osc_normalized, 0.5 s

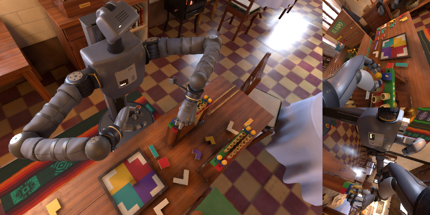R 420 -122 1120, 31 84 -44, -93 35 2, 14, tips 15 27 124, 15 67 125, 6 43 74, -10 40 66, -21 39 60. L 502 33 1017, 2 -1 -100, -48 87 -2, 25, tips 15 -26 125, 24 -66 126, 6 -65 126, -10 -42 57, -22 -41 52. Base. Camera 685 -313 1730, -36 40 -84, 65 75 8

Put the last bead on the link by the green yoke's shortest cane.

[0.000, 0.000, 0.000, 0.000, 0.000, 0.000, 0.71, 0.000, 0.000, 0.000, 0.000, 0.000, 0.000, 0.000, 0.000, 0.000, 0.000, 0.000, 0.000, 0.000, 0.000, 0.000, 0.003, 0.000, 0.105, 0.000, 0.000, 0.000, 0.48, -0.001, -0.014, 0.000, -0.006, 0.009, -0.003, 0.000, 0.000, 0.000, 0.000, -0.006, 0.036, 0.001, 0.010, 0.025, 0.000, 0.000, 0.000]
